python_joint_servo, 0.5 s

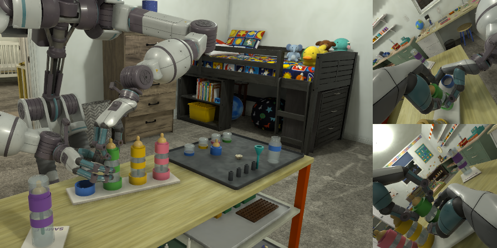R joints 37 55 -69 116 125 50 7, 590 -145 75, 64 73 -25, 75 -66 0, 42, tips 22 26 153, 31 89 154, 6 89 154. L joints 101 26 -106 106 66 -38 16, 589 -141 132, 0 1 -100, -29 96 1, 39, tips 21 -28 153, 29 -87 154, 5 -88 154. Torso joints 500. Base. Camera 1442 -705 509, -66 70 -27, 72 69 4
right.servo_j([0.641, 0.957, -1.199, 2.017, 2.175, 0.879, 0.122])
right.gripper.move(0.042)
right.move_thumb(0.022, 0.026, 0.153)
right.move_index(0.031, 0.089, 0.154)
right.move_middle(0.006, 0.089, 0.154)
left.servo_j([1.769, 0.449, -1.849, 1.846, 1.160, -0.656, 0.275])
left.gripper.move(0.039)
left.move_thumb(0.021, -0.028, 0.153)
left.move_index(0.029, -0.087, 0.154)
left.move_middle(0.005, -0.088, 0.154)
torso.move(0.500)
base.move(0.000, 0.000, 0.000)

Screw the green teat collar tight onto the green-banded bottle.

right.servo_j([0.642, 0.958, -1.198, 2.018, 2.177, 0.877, 0.122])
right.gripper.move(0.028)
right.move_thumb(0.026, 0.062, 0.143)
right.move_index(0.030, 0.066, 0.148)
right.move_middle(0.006, 0.076, 0.150)
left.servo_j([1.733, 0.416, -1.775, 1.683, 1.773, -0.765, -0.698])
left.gripper.move(0.024)
left.move_thumb(0.024, -0.063, 0.142)
left.move_index(0.029, -0.063, 0.147)
left.move_middle(0.006, -0.075, 0.150)
